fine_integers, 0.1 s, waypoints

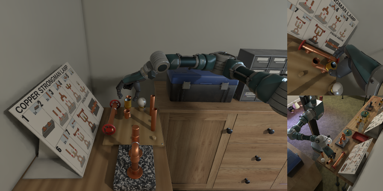R 578 -458 941, 16 -4 -99, 96 -24 17, 50, tips 15 14 124, 24 80 126, 6 79 126, -10 40 66, -22 39 60. Base. Camera 592 259 1327, -11 -88 -46, -99 11 3
57819,-45837,94147,23697,18445,1562,5006,1483,1436,12443,2356,7953,12551,590,7931,12557,-993,4002,6645,-2152,3909,5991,0,0,0

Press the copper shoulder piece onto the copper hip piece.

57906,-46944,93957,23786,18292,1517,5070,1455,1388,12392,2280,7954,12527,576,7946,12487,-983,4007,6607,-2105,3911,5951,22,14,0
